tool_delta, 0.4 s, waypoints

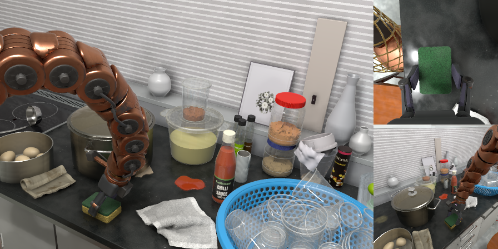R -199 698 874, -37 90 21, 49 0 87, 67. Camera 725, 2 45 90, 100 -6 0

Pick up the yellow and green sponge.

R500500503500500500481
